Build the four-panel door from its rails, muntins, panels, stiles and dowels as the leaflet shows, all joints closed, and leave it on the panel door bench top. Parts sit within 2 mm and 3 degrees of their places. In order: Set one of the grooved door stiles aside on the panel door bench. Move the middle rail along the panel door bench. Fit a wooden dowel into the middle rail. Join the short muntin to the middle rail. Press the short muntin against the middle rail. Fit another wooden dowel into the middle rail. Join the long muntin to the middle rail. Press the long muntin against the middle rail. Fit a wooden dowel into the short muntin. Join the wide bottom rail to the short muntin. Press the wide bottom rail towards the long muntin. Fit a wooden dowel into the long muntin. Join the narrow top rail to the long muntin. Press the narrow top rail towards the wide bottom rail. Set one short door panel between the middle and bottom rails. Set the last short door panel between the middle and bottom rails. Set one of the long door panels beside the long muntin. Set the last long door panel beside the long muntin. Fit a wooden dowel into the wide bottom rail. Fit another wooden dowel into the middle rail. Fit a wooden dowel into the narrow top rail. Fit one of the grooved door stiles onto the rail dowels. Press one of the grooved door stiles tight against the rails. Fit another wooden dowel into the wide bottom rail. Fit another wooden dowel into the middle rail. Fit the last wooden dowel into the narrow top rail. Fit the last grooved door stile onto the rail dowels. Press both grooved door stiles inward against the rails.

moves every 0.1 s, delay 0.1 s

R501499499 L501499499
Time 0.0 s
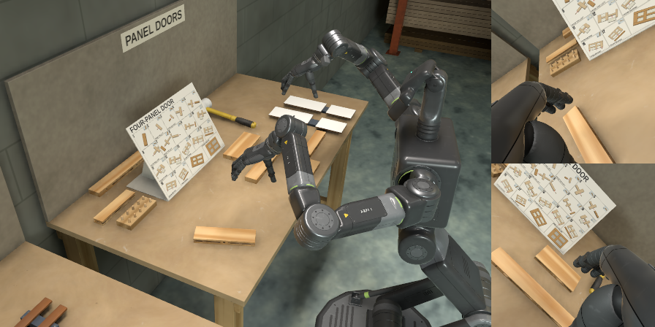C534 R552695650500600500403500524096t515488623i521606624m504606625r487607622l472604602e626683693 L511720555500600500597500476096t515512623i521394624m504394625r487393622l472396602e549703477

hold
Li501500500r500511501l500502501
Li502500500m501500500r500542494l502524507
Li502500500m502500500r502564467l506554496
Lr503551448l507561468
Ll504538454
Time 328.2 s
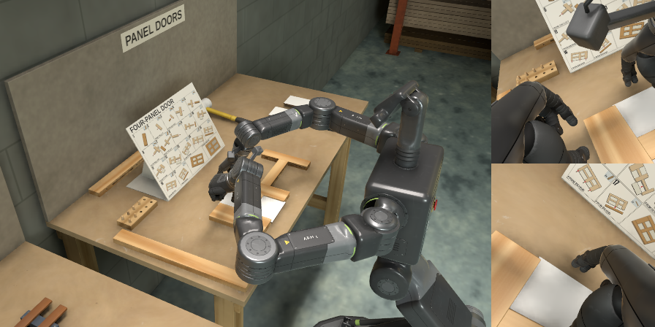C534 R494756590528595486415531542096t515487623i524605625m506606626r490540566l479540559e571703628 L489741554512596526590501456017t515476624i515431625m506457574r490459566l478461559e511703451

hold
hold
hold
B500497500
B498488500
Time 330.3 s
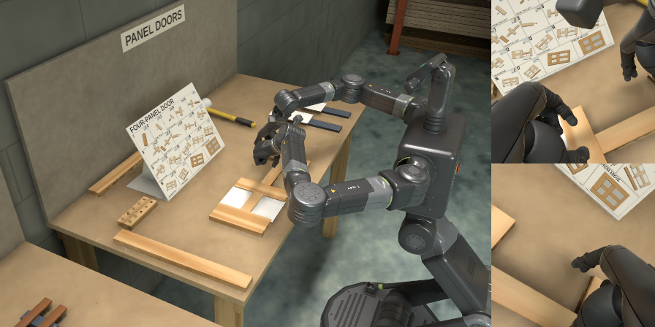C534 R529753640528595486415531543096t515487623i523603625m506606626r490540566l479540559e606702677 L523741603512596526589501455017t515476624i515431625m506457574r490459566l478461559e545704500

hold
hold
hold
R501499499
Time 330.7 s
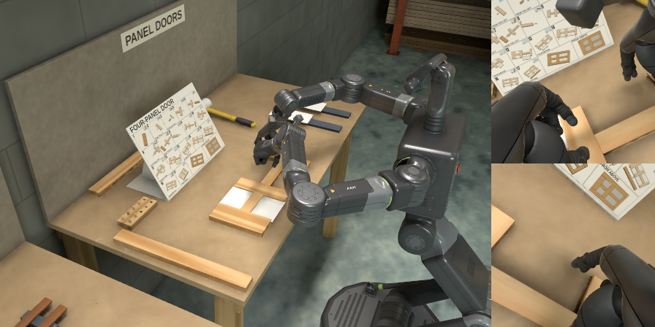C534 R529753641527595486415531543096t515487623i523603625m506606626r490540566l479540559e606702677 L524741604512596526589501455017t515476624i515431625m506457574r490459566l478461559e545703501

hold
hold
R504499510501504500500
R507500522502509501500
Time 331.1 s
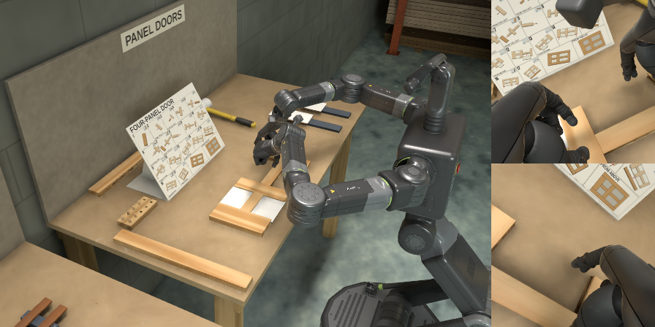C534 R529753640528595486415531543096t515487623i523603625m506606626r490540566l479540559e606702677 L524741603512596526589501455017t515476624i515431625m506457574r490459566l478461559e545703501

R511500534503514501500
R514501542503516501500
R515501546504518501500
R515501547504519502500e517497517
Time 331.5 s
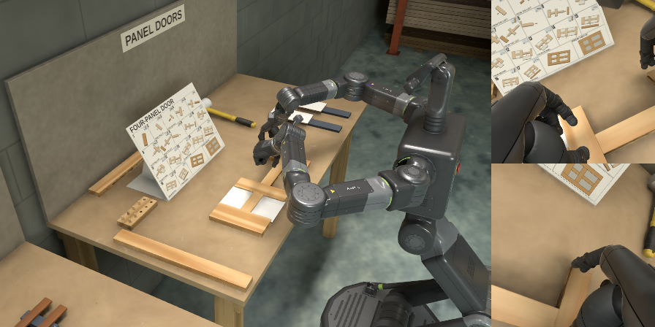C534 R533753655523596484425528560096t515487623i523603625m506606626r490540566l479540559e612702685 L524741603512596526589501455017t515476624i515431625m506457574r490459566l478461559e545703501

R515501547505520502500e516496515
R514500546505519501500e515499513
R514501547505519501500e513500511
R514501547504519501500e512500510
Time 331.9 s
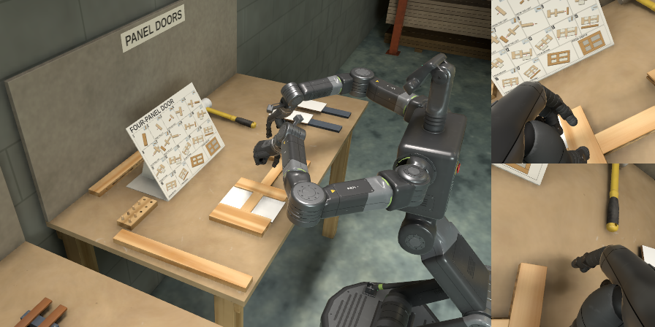C534 R537754671517597485441522578096t515487623i523603625m506606626r490540566l479540559e617701689 L524741604512596526589501455017t515476624i515431625m506457574r490459566l478461559e545704501

R514501546504519502500e511499509
R515502546505519501500
R515500547505520501500
R514500546505519501500
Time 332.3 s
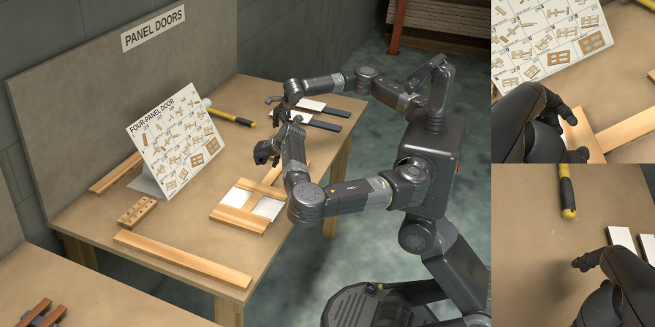C534 R542755693511599487467515593096t515487623i523603625m506606626r490540566l479540559e624701694 L524741604512596526589501455017t515476624i515431625m506457574r490459566l478461559e545703501

R514501546505519502500
R514501545505519502500
R514501545504519501500e502500501
R515500546504519501500e500499500
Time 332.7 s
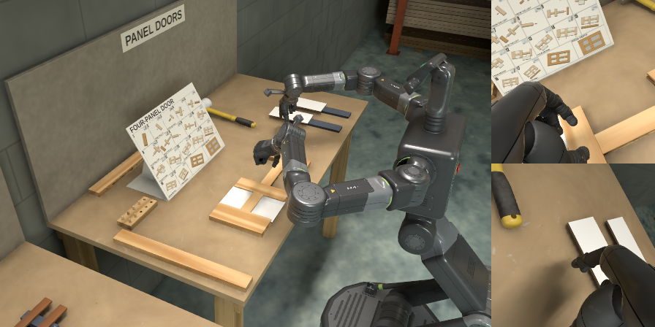C534 R547756710506599491490510599096t515487623i523603625m506606626r490540566l479540559e626702696 L524741604512596526589501455017t515476624i515431625m506457574r490459566l478461559e545703501

R514500546505519501500
R514500545505519501500
R514501544505519502500
R513501542505518502500
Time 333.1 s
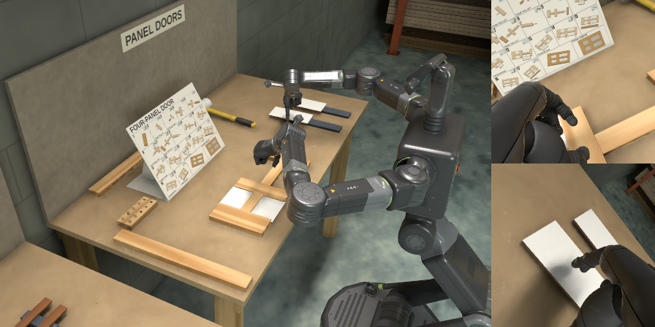C534 R552756732503600496521504598096t515487623i523603625m506606626r490540566l479540559e624703695 L524741604512596526589501455017t515476624i515431625m506457574r490459566l478461559e545703501

R511502535504515501500
R508501527503512501500
R504500514
hold
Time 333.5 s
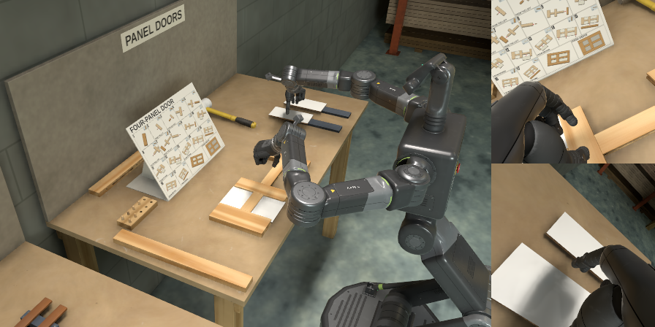C534 R556758745500600499539500592096t515487623i523603625m506606626r490540566l479540559e620705692 L524741604512596526589501455017t515476624i515431625m506457574r490459566l478461559e545704501

R501498499501500500500
hold
hold
hold
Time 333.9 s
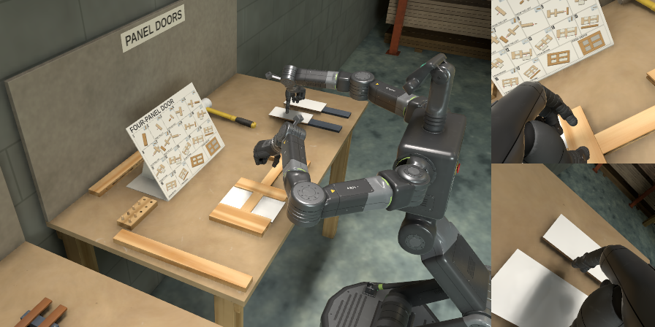C534 R556758746500600500540499592096t515487623i523603625m506606626r490540566l479540559e619706691 L524741604512596526589501455017t515476624i515431625m506457574r490459566l478461559e545703501

R501499499
R501499498
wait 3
R501503499
R501508499
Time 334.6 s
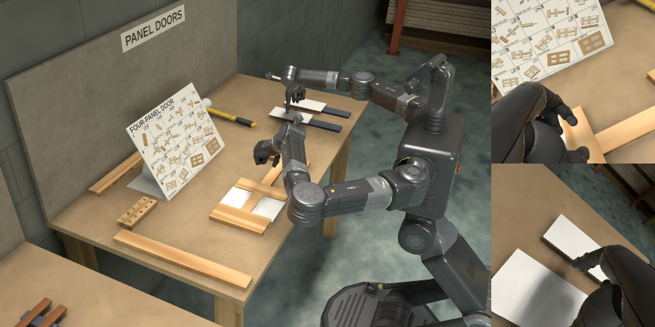C534 R556758746500600500540499592096t515487623i523603625m506606626r490540566l479540559e619706691 L524741604512596526589501455017t515476624i515431625m506457574r490459566l478461559e545704501

R502513499
R502515499
R502516500500501500500
R501515499
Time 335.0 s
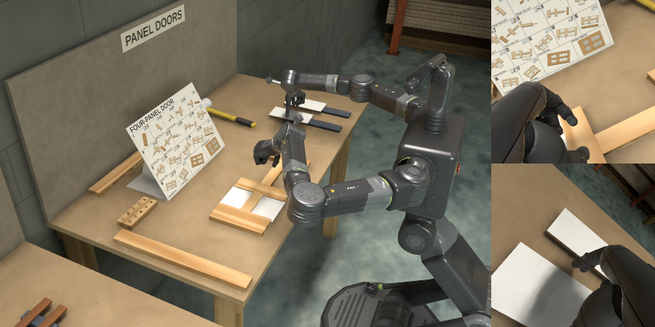C534 R556764746500600500541499591096t515487623i523603625m506606626r490540566l479540559e619709691 L524741604512596526589501455017t515476624i515431625m506457574r490459566l478461559e545704501

R501512499
R501508499
R501503499
hold
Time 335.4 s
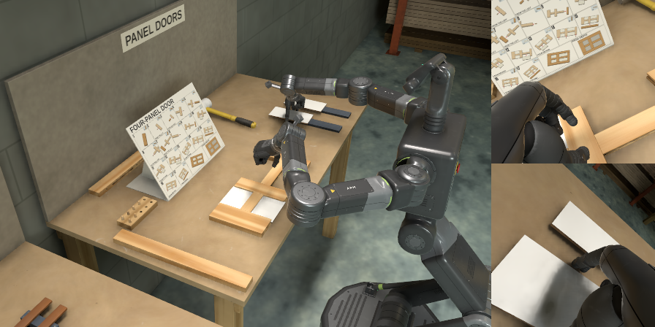C534 R556769746500600500541499591096t515487623i523603625m506606626r490540566l479540559e619711691 L524741604512596526589501455017t515476624i515431625m506457574r490459566l478461559e545704501

R501499499
Rt500503501i500498500m500497500
Rt500508501i500493500m500492499
Rt500512502i500490500m500489500
Rt500511501i500504499m500488500
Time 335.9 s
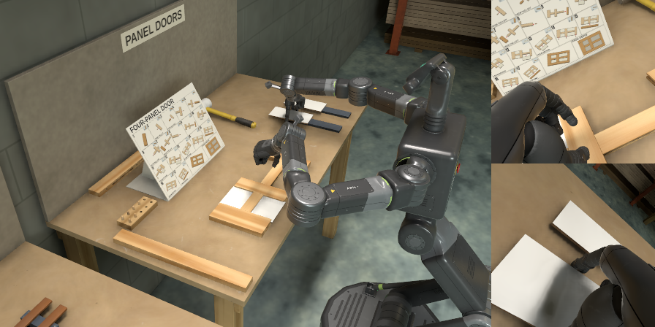C534 R556769746500600500541500591092t515493624i523598626m506601625r490540566l479540559e619712691 L524741604512596526589501455017t515476624i515431625m506457574r490459566l478461559e545704501

Rt500503501i500503500m500500501
Rt500508502i500498501m500499500r500500498l500500499
Rt500513502i500492501m500495500r500500497l500500497
Rt500514502i500494501m500493500
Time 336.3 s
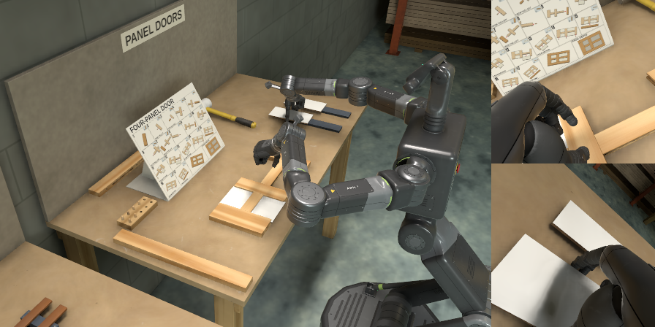C534 R556769746500600500541500591089t515495625i523600626m506599626r490540565l479540559e618712691 L524741604512596526589501455017t515476624i515431625m506457574r490459566l478461559e545703501

R501497499t500514502i500494501m500492500r500500497
R501491499r500500497l501501498
R501482499i500493501l501501498e499489500
R501473499t500514501r500500497l501501498e500484500
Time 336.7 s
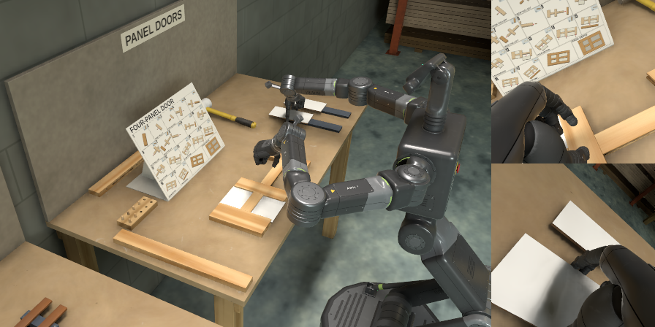C534 R556768746500600500541500591087t515497625i524599626m506598625r490540562l479540556e619711691 L524741604512596526589501455017t515476624i515431625m506457574r490459566l478461559e545704501

R501467499m500492500l500500498
R501470499r500501497l500500498
R501477500
R501487500r500501498l500501498
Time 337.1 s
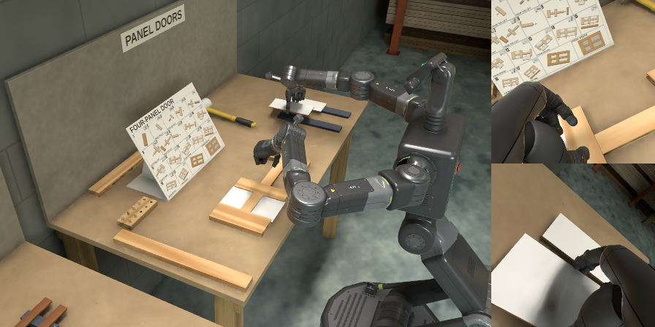C534 R556757746500600500541500591087t515497625i524598626m506598625r490540559l479541553e619705691 L524740604512596526589501455017t515476624i515431625m506457574r490459566l478461559e545703501

hold
R501498499
Ri499494501r499501499
hold
R502498492501498500500
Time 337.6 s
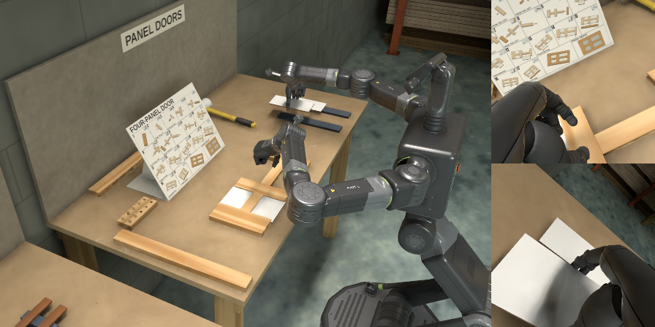C534 R556754746500600500541500591087t515497625i524598626m506598625r490542556l478541551e619703691 L524741604512596526589501455017t515476624i515431625m506457574r490459566l478461559e545703501

R503499481501494500500
R504499467500489500500
R504500453499485500500e529494518
R505500445499482499500
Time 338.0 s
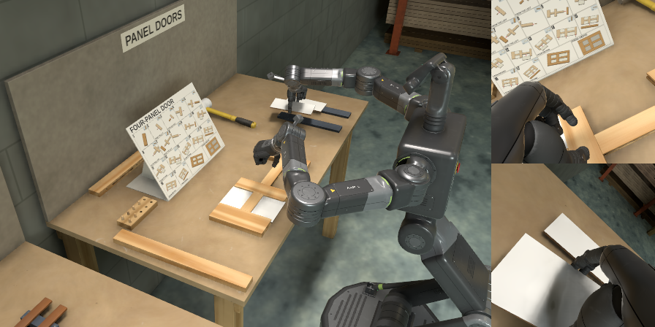C534 R557754737500600501531499595087t515497625i523598626m506598625r490542556l478542551e626703696 L524741604512596526589501455017t515476624i515431625m506457574r490459566l478461559e545703501

R505500441499481499500
R504499441499481500500
R504500440499480500500e511497505
R504501441499480499500e505497502
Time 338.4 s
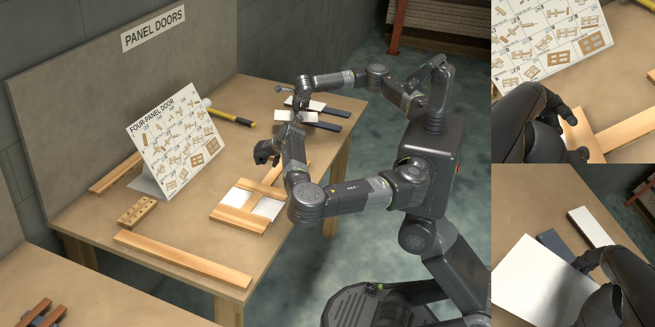C534 R559754713500600501505499600087t515497625i523598626m506598625r490542556l478542551e635701701 L524740604512596526589501455017t515476624i515431625m506457574r490459566l478461559e545704501

R504500440499481499500e501496500
R504499440499481499500
R504499440500480499500
R504499440500480499500
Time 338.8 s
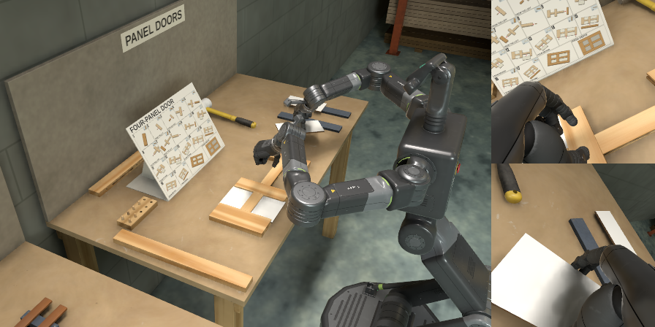C534 R561754690501600501478499597087t515497625i523598626m506598625r490542556l478542551e636700702 L524741604512596526589501455017t515476624i515431625m506457574r490459566l478461559e545703501

R505499441499481500500
R505499441499481500500e485497492
R505500441499481499500e481495489
R504499442499481499500e478495486
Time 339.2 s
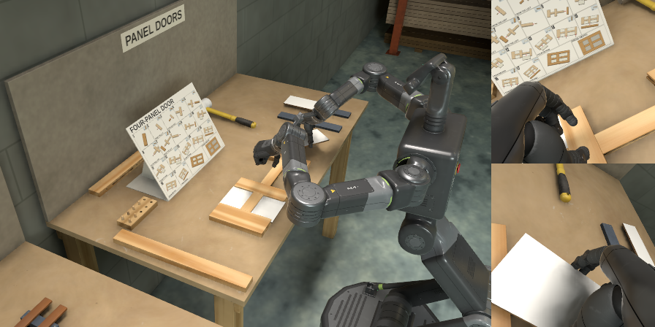C534 R563755665501600502452499588087t515497625i523598626m506598625r490542556l478542551e631700699 L524741604512596526589501455017t515476624i515431625m506457574r490459566l478461559e545704501

R504499442499481500500
R505500441500480500500
R505501442500480500500
R504501442499481500500e472500477
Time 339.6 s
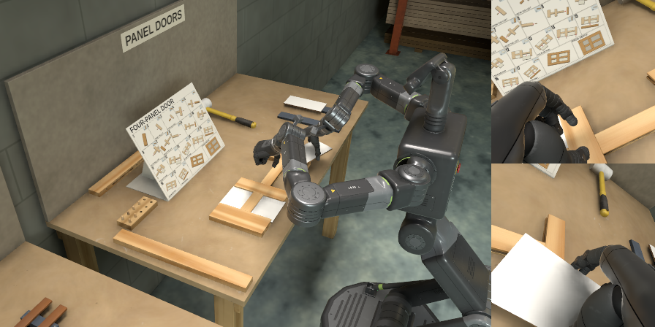C534 R565755642501600502430499571087t515497625i523598626m506598625r490542556l478542551e622699693 L524741604512596526589501455017t515476624i515431625m506457574r490459566l478461559e545703501

R504502442499481500500e472500475
R505504448500483499500e474501475
R504508456500485500500e478503476
R503515469499489500500
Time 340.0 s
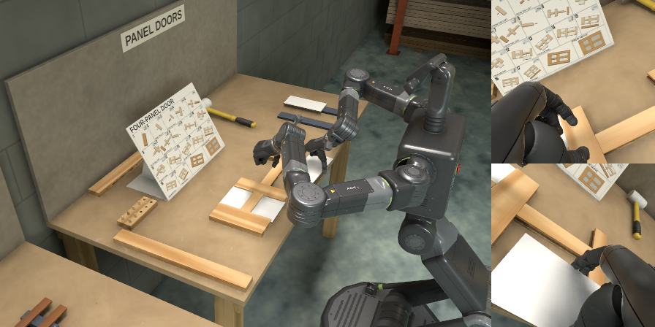C534 R567758617501600502413500549087t515497625i523598626m506598625r490542556l478542551e608699680 L524741603512596526589501455017t515476624i515431625m506457574r490459566l478461559e545703501

R503521483499494500500t499513501i500493501r500501499
R502523495
R501519500
R501512501
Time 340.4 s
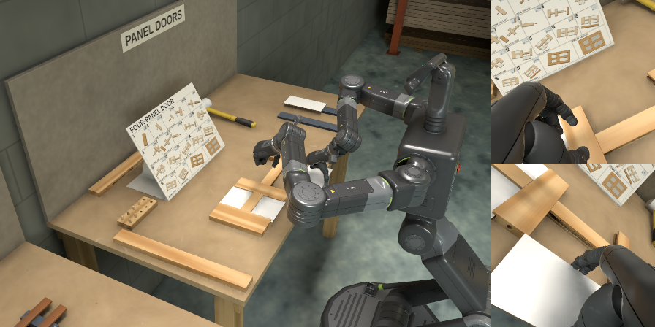C534 R567766613501600502410500544087t514496624i524598626m506598625r490543556l478542551e606703677 L524741603512596526589501455017t515476624i515431625m506457574r490459566l478461559e545703501

R502505500
hold
hold
hold
Rt501514502i500494501
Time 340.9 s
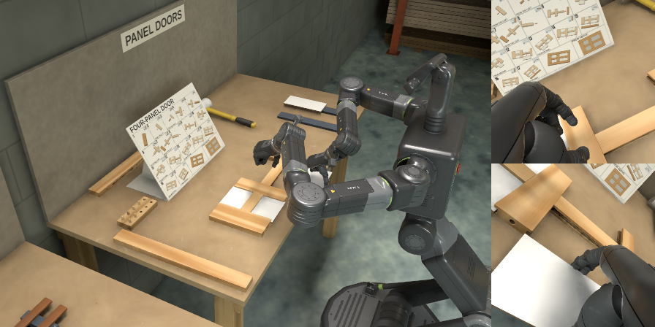C534 R567768613501600502411500545087t514496624i524598626m506598625r490543556l478542551e606706677 L524741603512596526589501455017t515476624i515431625m506457574r490459566l478461559e545703501

R501499501
R501499502
hold
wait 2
R499499501498500497500
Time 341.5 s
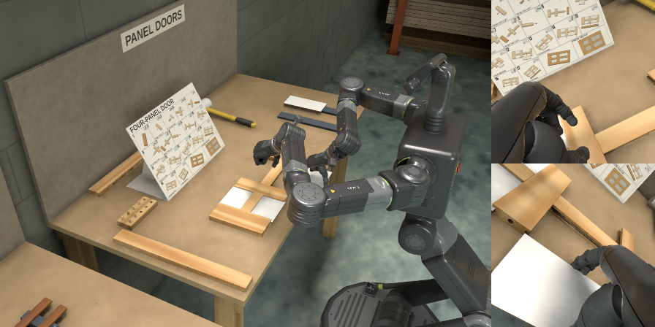C534 R567768613501600502411500545087t514496625i524598626m506598625r490543556l478542551e606706677 L524741603512596526589501455017t515476624i515431625m506457574r490459566l478461559e545703501

R497500502496500493500
R496501503495500491500
R497500503496500492500
R497499502497500495500
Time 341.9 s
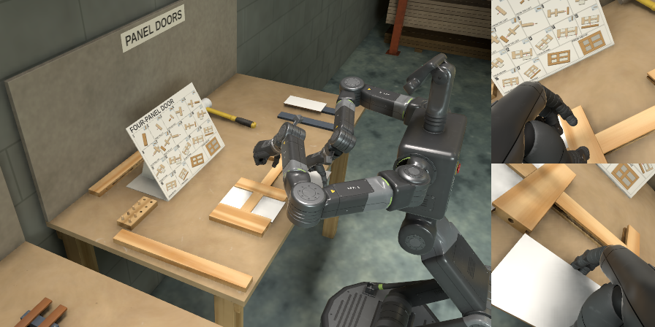C534 R566769614511599497411511544087t514496625i524598626m506598625r490543556l478542551e607707679 L524741603512596526589501455017t515476624i515431625m506457574r490459566l478461559e545703501

R498499502
R498499502t502514501i499494501
R499499502
R500499502
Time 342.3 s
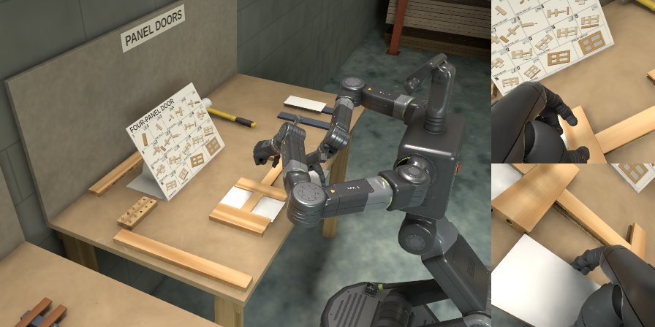C534 R565769614513599495411514544087t515496625i524598626m506598625r490543556l478542551e608707680 L524741603512596526589501455017t515476624i515431625m506457574r490459566l478461559e545703501

R501499502
R501499501
R501499500
R500499499t499514502
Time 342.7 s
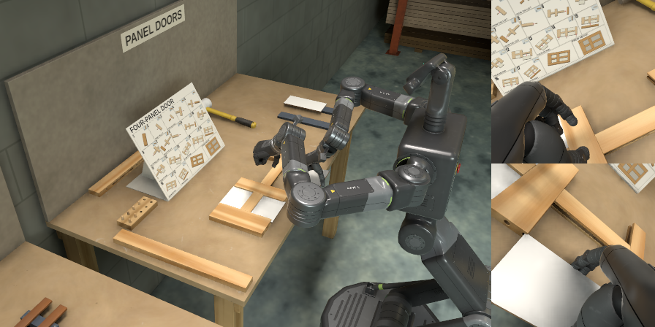C534 R564769614513599495411514544086t516496624i523598626m506598625r490543556l478542551e608707680 L524741603512596526589501455017t515476624i515431625m506457574r490459566l478461559e545703501

R500499498
R501499499
R501499501
hold
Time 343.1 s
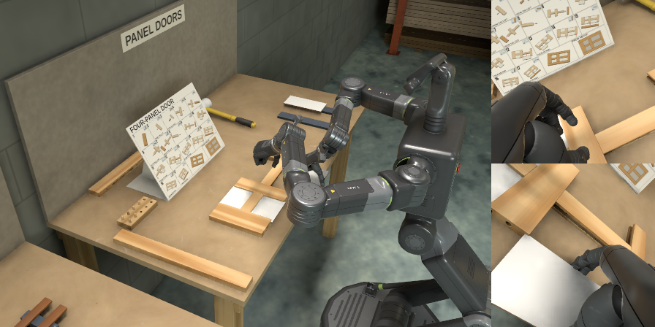C534 R564769614513599495411514544087t515496625i523598626m506598625r490543556l478542551e607707679 L524741603512596526589501455017t515476624i515431625m506457574r490459566l478461559e545703501

hold
R501498501
hold
R501497501
hold
R501497501
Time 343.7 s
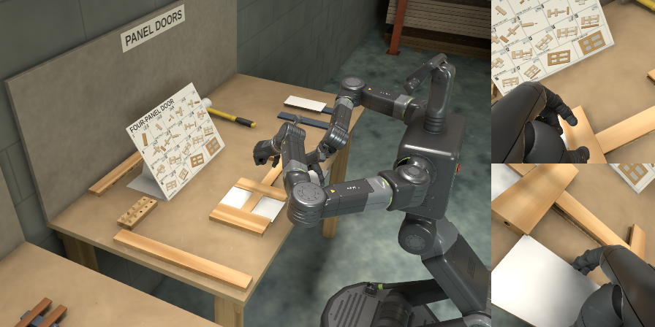C534 R564768614513599495411514544087t515496625i523598626m506598625r490543556l478542551e608707680 L524741603512596526589501455017t515476624i515431625m506457574r490459566l478461559e545703501

Re500495500
R501499501502500503500
R501500500503500505500
R501501500503500506500
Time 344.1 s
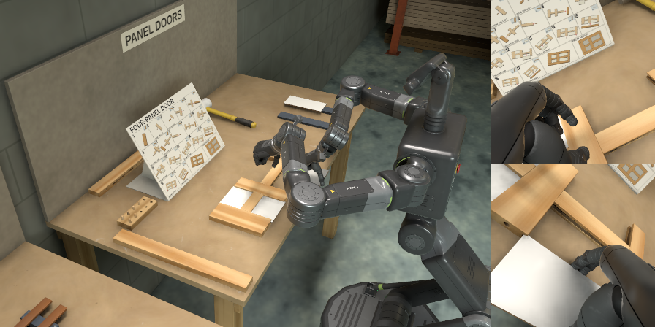C534 R564768615512599496411513544087t515496625i523598626m506598625r490543556l478542551e608706679 L524741603512596526589501455017t515476624i515431625m506457574r490459566l478461559e545703501

R501501500503500506500
R501502500503500506500
R501501500502500506500t499513501i500494501
R500501501501500504500
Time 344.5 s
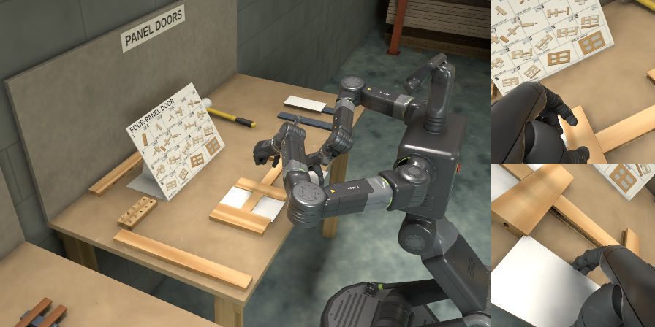C534 R563769615504600500411504545087t515496625i523598626m506598625r490543556l478542551e607706678 L524741603512596526589501455017t515476624i515431625m506457574r490459566l478461559e545703501

R500500502501500502500
R500499501
hold
hold
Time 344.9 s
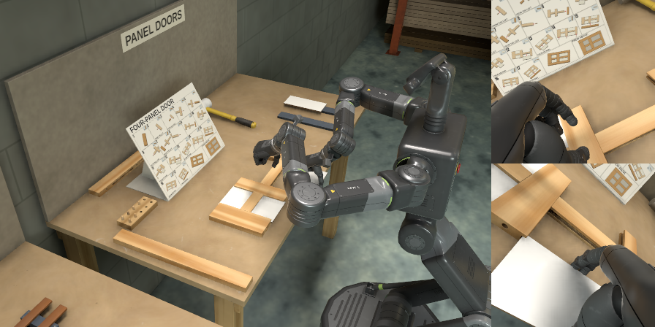C534 R563770615501600501411500545087t514496624i524598626m506598625r490543556l478542551e607707678 L524741603512596526589501455017t515476624i515431625m506457574r490459566l478461559e545703501

hold
R498499502
R494499504
R489499507
R487498508t501513502
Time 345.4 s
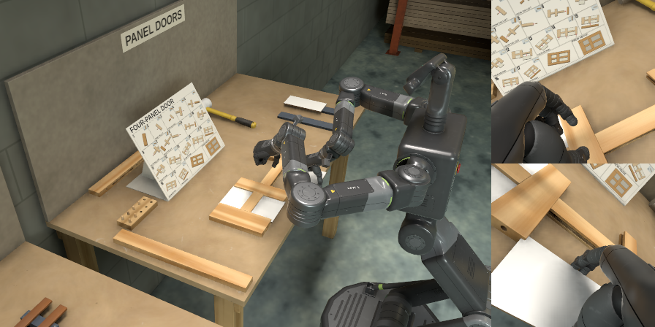C534 R561770616501600501410500545087t514496624i524598626m506598625r490543556l478542551e607707678 L524741603512596526589501455017t515476624i515431625m506457574r490459566l478461559e545703501

R486498508
R487499508
R488499507e500497500
R491499505t501510501i500495501m500495500
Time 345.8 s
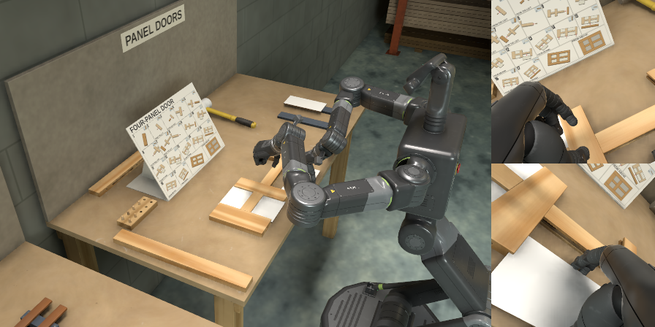C534 R555770618501600501410500545087t515496625i524598626m506598625r490543556l478542551e607707679 L524741603512596526589501455017t515476624i515431625m506457574r490459566l478461559e545703501

Rt500503500i500498500m500498500
Rt500499500i500501500m500501500
Rt500499500i500502500
Rt500499500i500502500m500502500
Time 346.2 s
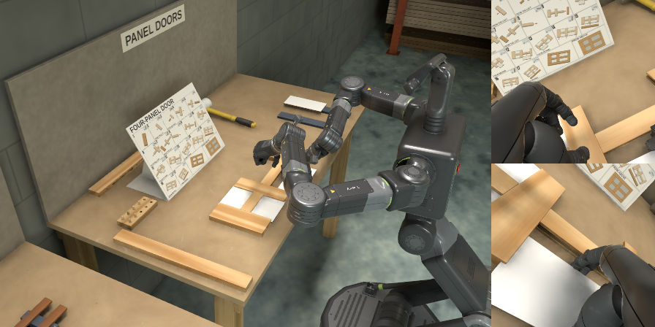C534 R553770620501600501410500545090t515494624i524599625m506599625r490543556l478542551e607706679 L524741603512596526589501455017t515476624i515431625m506457574r490459566l478461559e545704501

R501499501t500498500i500502500m500503500
Rt500495499i500505499m500506500r500499501l500499501
Rt500495499i500505499m500506500r500497503l500499504
Rr500498506l500499503
Rr500499504l501499506
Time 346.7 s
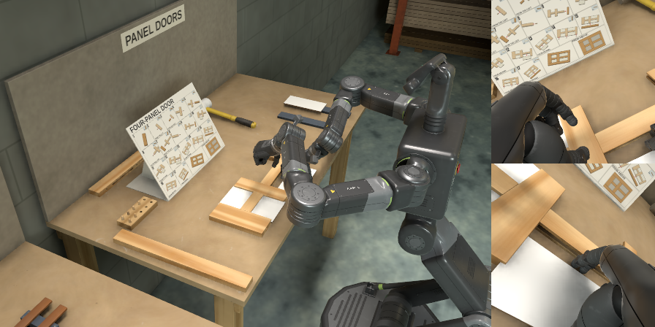C534 R553770620501600501410500545096t515489623i524605625m506605625r490540558l478541553e607706679 L524741603512596526589501455017t515476624i515431625m506457574r490459566l478461559e545704501

Rr500500503l501499504
Rr500501504l501499504
Rr500500504
Rr500501503
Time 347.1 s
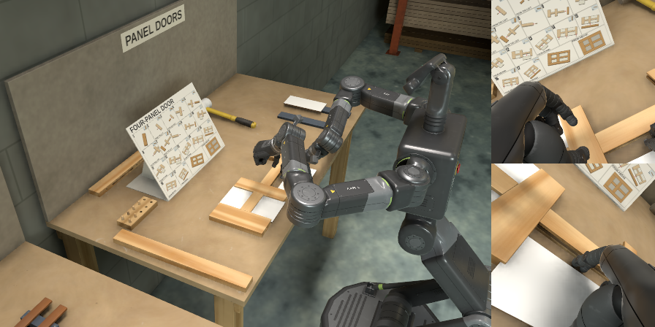C534 R553770620501600501410500545096t515488623i524605624m506606625r490540562l479539558e607706679 L524741603512596526589501455017t515476624i515431625m506457574r490459566l478461559e545704501

Rr500500502
R502497500501500504500
R503494499503500508500
R504492499506500512500
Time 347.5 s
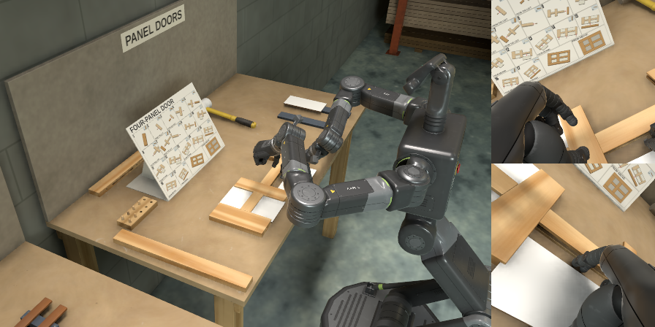C534 R553770620499600502411498545096t515488623i524605624m506606625r490540566l479539559e607706679 L524741603512596526589501455017t515476624i515431625m506457574r490459566l478461559e545704501

R504492499507500514500
R503492500507500514500
R500493501505500512500
R496495503504500509500e498496498
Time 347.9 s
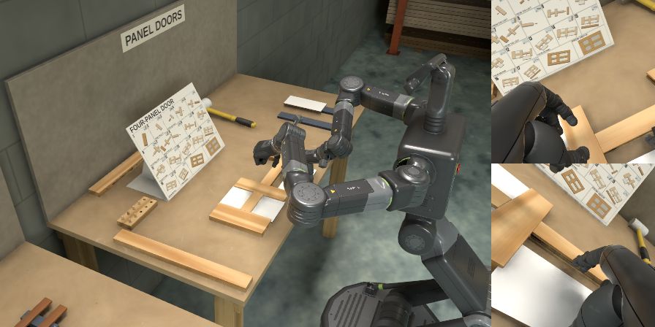C534 R553766620479597511413476543096t515488623i524605624m506606625r490540566l479539559e606706677 L524741603512596526589501455017t515476624i515431625m506457574r490459566l478461559e545704501

R491497506503500505500
R488497507
R487499508
R489499507t501500500
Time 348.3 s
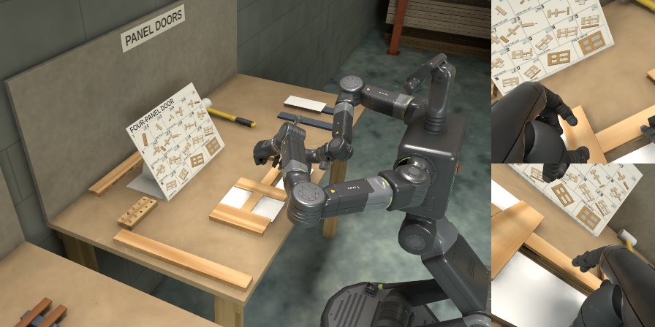C534 R549765621473595514415469543096t515488623i524605624m506606625r490540566l479539559e606705677 L524741603512596526589501455017t515476624i515431625m506457574r490459566l478461559e545703501

R491499505
R495499503
R497499502
hold
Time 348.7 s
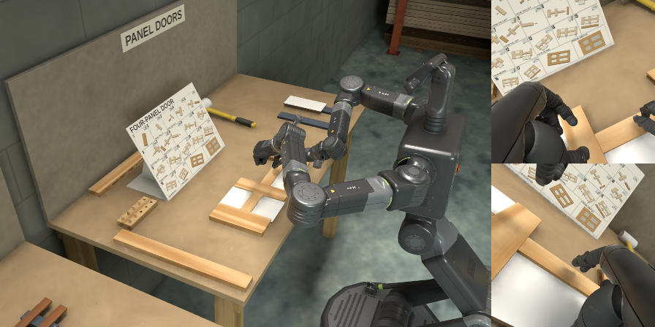C534 R545765624473595514415469543096t515487623i524605624m506606625r490540566l479539559e606705678 L524741603512596526589501455017t515476624i515431625m506457574r490459566l478461559e545703501

hold
R501499501
hold
Rt500501501
R503496500
R505492499
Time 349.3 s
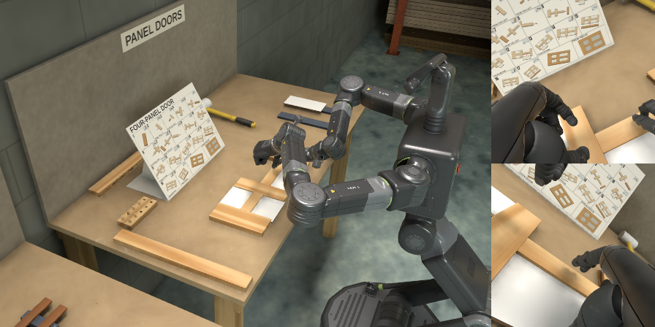C534 R544765624473595514415469543096t516487623i524605624m506606625r490540566l479539559e606705678 L524741603512596526589501455017t515476624i515431625m506457574r490459566l478461559e545703501

R506485498t499501500e501490501
R507477497e502485502
R506473498t500499500e503483502
R505475499t500499500e503485502
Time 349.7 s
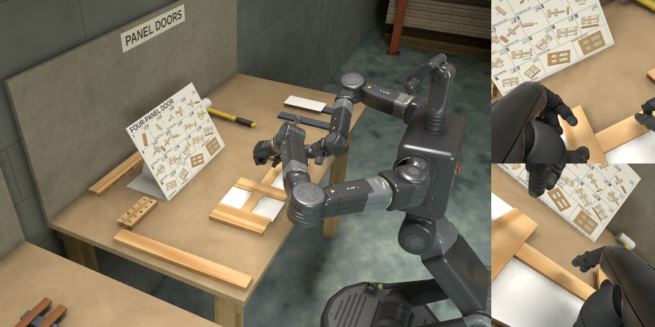C534 R546759623473595514415469543096t515489623i524605624m506606625r490540566l479539559e607700678 L524741603512596526589501455017t515476624i515431625m506457574r490459566l478461559e545703501

R503482500
R501491500
hold
R501499500
